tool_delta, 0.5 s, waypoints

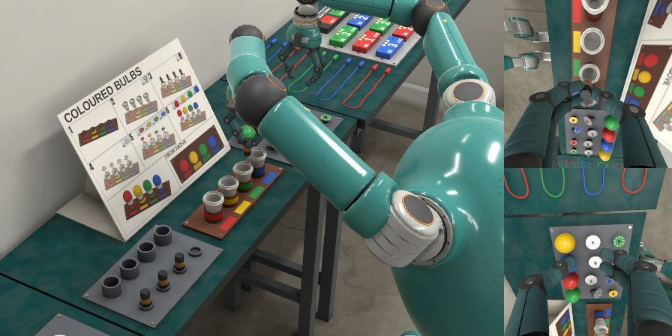R 145 1029 1893, -1 100 0, 89 1 -46, 34, tips 0 -26 145, 12 25 147, -12 25 147. L 7 1010 1566, 1 100 -1, -88 1 47, 9, tips 0 13 146, 12 -14 146, -12 -13 148. Base. Camera 1143, 1 57 82, 100 -2 0

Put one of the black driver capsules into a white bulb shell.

R500500500500500500501t500500500i500500500m500500500 L444504516499500500491t500492497i500505498m500509497 B500500500
